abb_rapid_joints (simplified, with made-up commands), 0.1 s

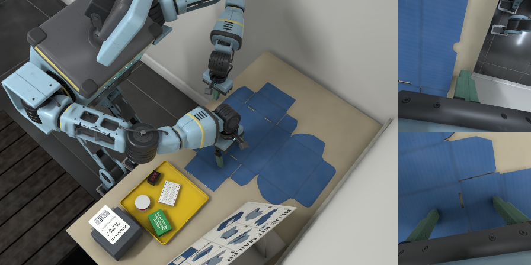R joints 113 -12 -101 59 -101 76 -103, 555 112 18, 21 -3 -98, -6 -100 2, 109. L joints 135 64 -124 134 81 -71 -23, 366 282 37, 0 1 -100, -100 4 0, 0. Torso joints 387. Base. Camera 851 -546 1330, -29 43 -86, 80 60 3
T_ROB_R: MoveAbsJ [113.1,-11.7,-101.4,58.7,-101.2,76.4,-103.4], v10, fine, tool0;
T_ROB_R: g_MoveTo 109.5;
T_ROB_L: MoveAbsJ [134.6,63.9,-124.1,133.6,81.0,-71.4,-23.4], v10, fine, tool0;
T_ROB_L: g_MoveTo 0.0;
Set_torso [386.9];
Set_base [0.0,0.0,0.0];

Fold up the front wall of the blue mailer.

T_ROB_R: MoveAbsJ [112.1,-13.2,-101.9,56.2,-101.4,75.8,-104.2], v100, fine, tool0;
T_ROB_R: g_MoveTo 110.0;
T_ROB_L: MoveAbsJ [134.5,64.0,-124.2,133.3,81.2,-71.3,-23.8], v20, fine, tool0;
